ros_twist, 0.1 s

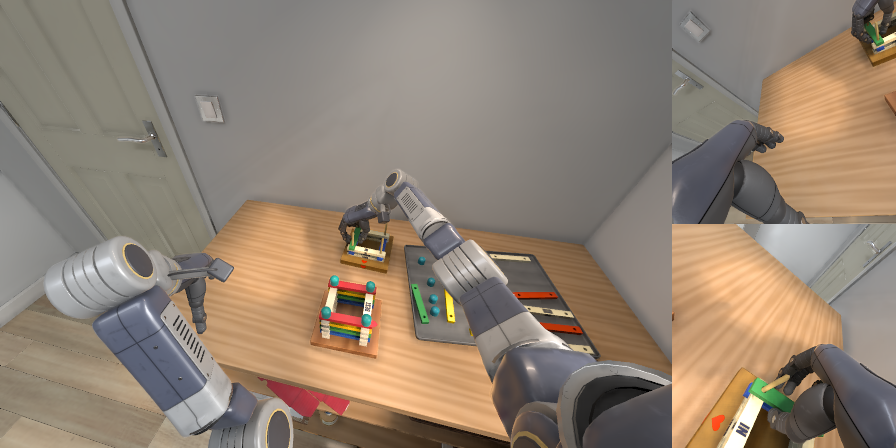R 689 -226 64, 0 0 -100, 50 87 0, 23, tips 15 28 124, 24 66 125, 6 66 125, -10 41 63, -22 39 56. L 456 143 203, 0 0 -100, -99 12 0, 96, tips 15 12 123, 21 -106 124, 4 -106 125, -13 -107 122, -28 -104 102. Base. Camera 117 -22 625, 75 -19 -64, -24 -97 0

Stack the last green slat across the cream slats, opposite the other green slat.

right_twist: {linear: {x: -0.002, y: -0.003, z: 0.018}, angular: {x: 0.00, y: 0.00, z: 0.00}}
right_gripper: {position: 0.023}
right_thumb: {thumb_x: 0.000, thumb_y: 0.000, thumb_z: 0.000}
right_index: {index_x: 0.000, index_y: 0.000, index_z: 0.000}
right_middle: {middle_x: 0.000, middle_y: 0.000, middle_z: 0.000}
right_ring: {ring_x: 0.000, ring_y: 0.000, ring_z: 0.000}
right_little: {little_x: 0.007, little_y: -0.001, little_z: 0.011}
left_twist: {linear: {x: 0.000, y: 0.000, z: 0.000}, angular: {x: 0.00, y: 0.00, z: 0.00}}
left_gripper: {position: 0.096}
left_thumb: {thumb_x: 0.000, thumb_y: 0.000, thumb_z: 0.000}
left_index: {index_x: 0.000, index_y: 0.000, index_z: 0.000}
left_middle: {middle_x: 0.000, middle_y: 0.000, middle_z: 0.000}
left_ring: {ring_x: 0.000, ring_y: 0.000, ring_z: 0.000}
left_little: {little_x: 0.000, little_y: 0.000, little_z: 0.000}
cmd_vel: {linear: {x: 0.000, y: 0.000}, angular: {z: 0.00}}
